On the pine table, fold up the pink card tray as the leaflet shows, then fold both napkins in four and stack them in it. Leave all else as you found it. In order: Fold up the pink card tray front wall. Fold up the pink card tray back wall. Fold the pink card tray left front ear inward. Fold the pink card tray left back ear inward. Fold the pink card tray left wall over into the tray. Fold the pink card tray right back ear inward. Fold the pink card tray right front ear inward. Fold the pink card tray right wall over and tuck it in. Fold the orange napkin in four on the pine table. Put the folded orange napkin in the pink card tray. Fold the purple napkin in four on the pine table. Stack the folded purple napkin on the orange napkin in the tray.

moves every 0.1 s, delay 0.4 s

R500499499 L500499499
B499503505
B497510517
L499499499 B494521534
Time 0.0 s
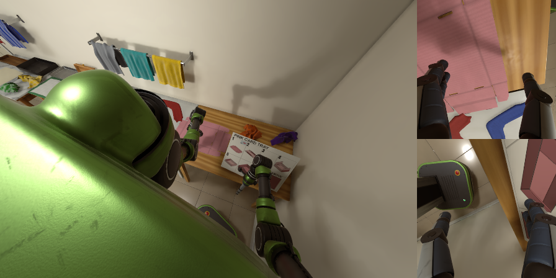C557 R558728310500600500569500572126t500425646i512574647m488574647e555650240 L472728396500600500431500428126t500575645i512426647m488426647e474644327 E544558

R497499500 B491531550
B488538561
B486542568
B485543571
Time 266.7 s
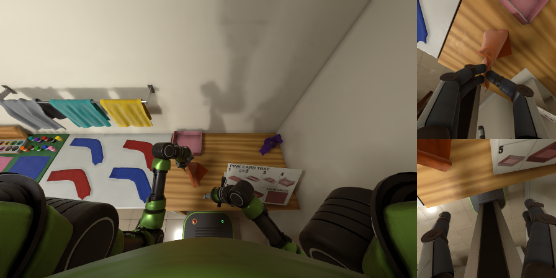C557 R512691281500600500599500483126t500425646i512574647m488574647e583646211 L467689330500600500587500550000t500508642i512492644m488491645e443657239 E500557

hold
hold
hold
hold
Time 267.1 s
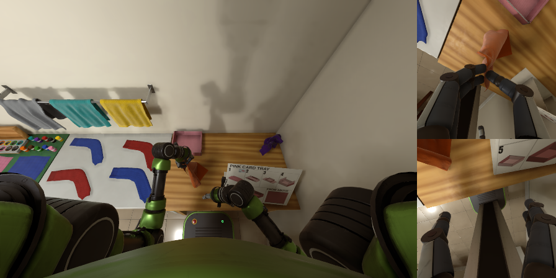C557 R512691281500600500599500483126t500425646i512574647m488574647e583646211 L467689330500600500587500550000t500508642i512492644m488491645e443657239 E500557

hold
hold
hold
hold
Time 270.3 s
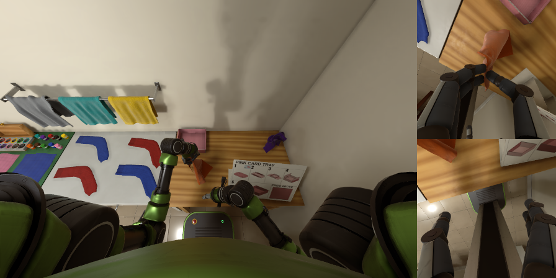C557 R512691281500600500599500483126t500425646i512574647m488574647e582646210 L476689336500600500587500550000t500508642i512492644m488491645e443657247 E500557

L518499511 B491514500
L518499512 B491514500
L519500511 B491515500
L518500511 B491514500
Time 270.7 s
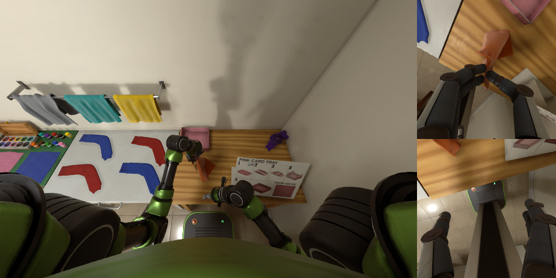C557 R512691281500600500599500483126t500425646i512574647m488574647e582646211 L481689340500600500587500550000t500508642i512492644m488491645e445657251 E500557

L517500510 B491513500
L516499510 B491512500
L516499509 B492512500
L515499508 B493511500
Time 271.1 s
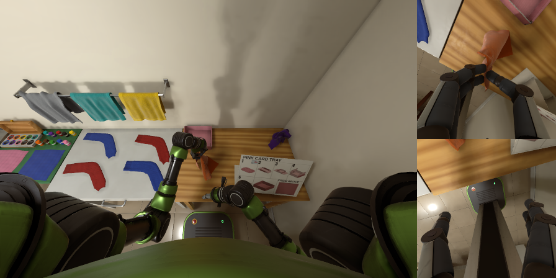C557 R512691281500600500599500483126t500425646i512574647m488574647e582646210 L488689344500600500587500550000t500508642i512492644m488491645e447657256 E500557

L514499508 B493510500
L512500508 B494509500
L511500507 B495509500
L509499505 B495507500
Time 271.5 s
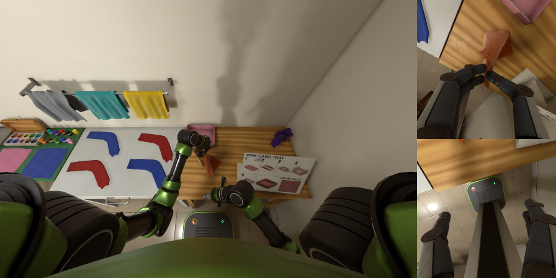C557 R512691282500600500599500483126t500425646i512574647m488574647e582646211 L493689348500600500587500550000t500508642i512492644m488491645e449656261 E500557

L508499504 B496506500
L506499503 B497504500
L505499502 B498504500
L503499502
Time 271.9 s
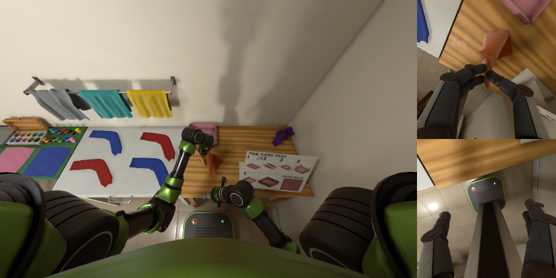C557 R512691281500600500599500483126t500425646i512574647m488574647e582646211 L497689350500600500587500549000t500508642i512492644m488491645e451655264 E500557

hold
hold
hold
hold
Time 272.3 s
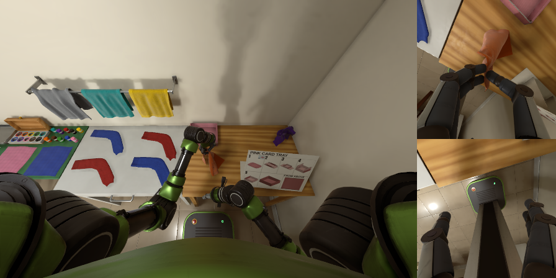C557 R512691281500600500599500483126t500425646i512574647m488574647e582646211 L499689351500600500587500550000t500508642i512492644m488491645e452655266 E500557

hold
hold
hold
hold
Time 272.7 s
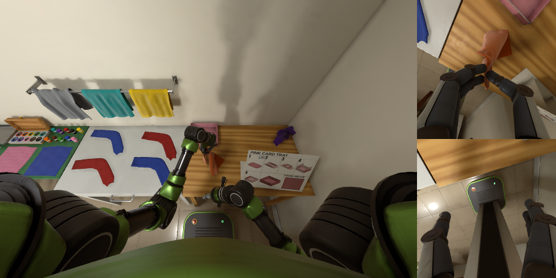C557 R512691281500600500599500483126t500425646i512574647m488574647e582646211 L499689351500600500587500550000t500508642i512492644m488491645e452655265 E500557

hold
hold
hold
hold
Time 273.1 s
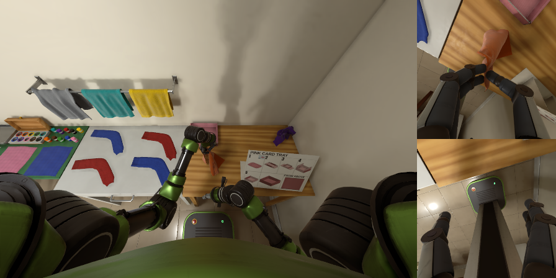C557 R512691281500600500599500483126t500425646i512574647m488574647e582646211 L499689352500600500587500550000t500508642i512492644m488491645e452655266 E500557

hold
hold
hold
hold
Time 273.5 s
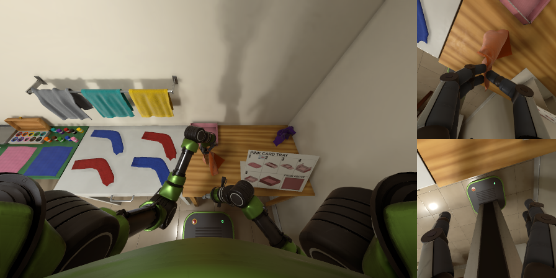C557 R512691281500600500599500483126t500425646i512574647m488574647e582646211 L499689351500600500587500550000t500508642i512492644m488491645e452655266 E500557

hold
hold
hold
hold
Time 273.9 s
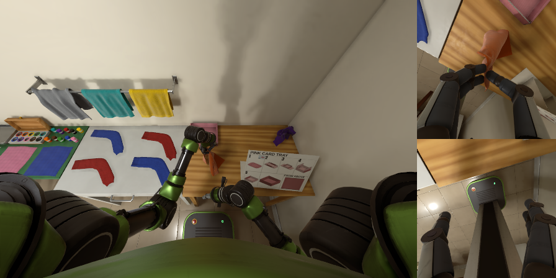C557 R512691281500600500599500483126t500425646i512574647m488574647e582646211 L499689351500600500587500550000t500508642i512492644m488491645e452655266 E500557

R505503504500502500500t500503500i500497500m500497500
R510506510499505500500t500506502i500496501m500496501
R516510517499508501500t500503500i500498500m500498500
R518512521498510501500t500504499i500496499m500497499
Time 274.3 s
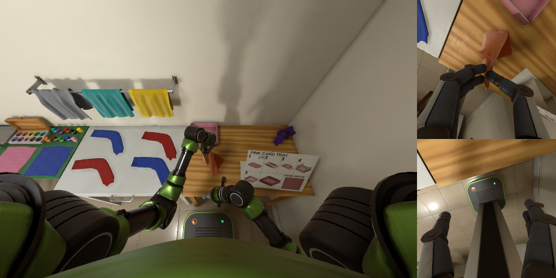C557 R512691281500600500599500483126t500425646i512574647m488574647e582646211 L499689351500600500587500550000t500508642i512492644m488491645e452655266 E500557

R520514524498511501500i500497499m500497499
R521516527498512500500t500506499i500493499m500493499
R522519529498513500500i500496500m500496500
R521521531498514500500t500505500i500495500m500495500
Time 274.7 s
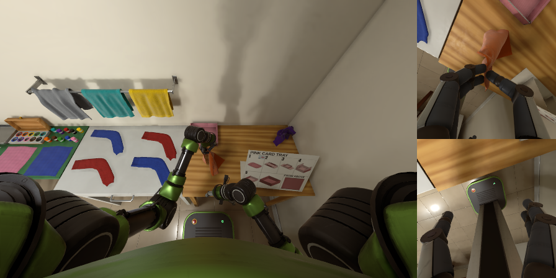C557 R515693285499600499597500478124t500429646i512571647m488571647e579646209 L499689351500600500587500550000t500508642i512492644m488491645e452655266 E500557

R519523533498515501500t500505500i500495500m500495500
R516524535497516501500t500505500i500495500m500491500
R514526536497516502500t500505500i500495500m500495500
R512528537496516502500t500505500i500495500m500495500
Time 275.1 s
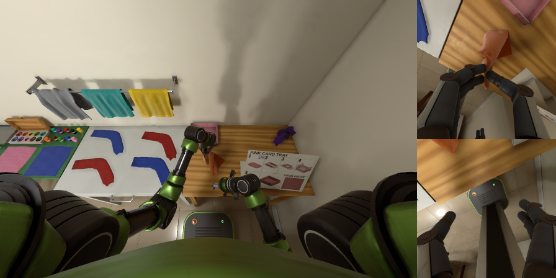C557 R523699295498600496593500463111t500436645i512564647m488564647e567648208 L499689352500600500587500550000t500508642i512492644m488491645e452655266 E500557

R510530537496517503500t500505500i500495500m500495500
R508531537495517504500t500505500i500495500
R506532537495517504500t500505500i500495500m500495500
R505532537495517504500t500505500i500491500m500495500
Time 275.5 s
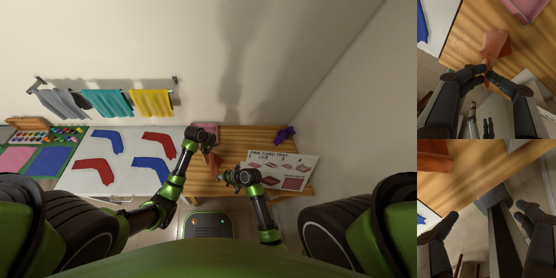C557 R528707306495600493585500447099t500442645i512558647m488557647e559652216 L499689351500600500587500550000t500508642i512492644m488491645e452655266 E500557

R504530537496516504500t500506500i500495500m500495500
R503528535496515504500t500506500i500492500m500492500
R499524533497513504500t500505500m500495500
R494521531497511503500t500505500i500495500m500492500
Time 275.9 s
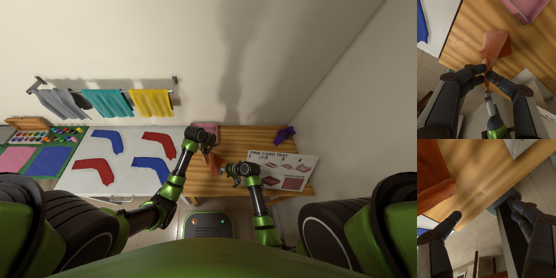C557 R530718318489599488574500433087t500447645i512551646m488551647e556655227 L499689351500600500587500550000t500508642i512492644m488491645e452655265 E500557

R489518529498510503500t500505500i500495500m500495500
R485516527498508503500t500509500i500495500m500495500
R484514524498507503500t500505500i500495500m500495500
R485511521499506503500t500505500i500495500m500495500
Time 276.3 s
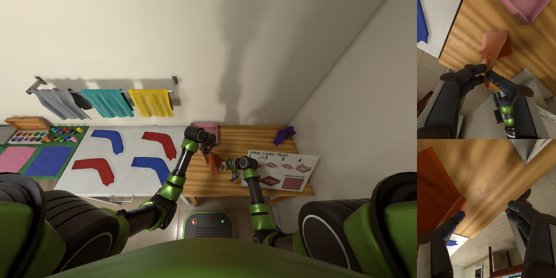C557 R530726329482597486563500422073t500454645i512544646m488544647e555657238 L499689351500600500587500550000t500508642i512492644m488491645e452655265 E500557

R489507514t500504500i500495500m500495500
Rt500503500i500498500m500498500
R497500502500501500500t500511498i500492499m500492499
Rt500503500i500497500m500497500
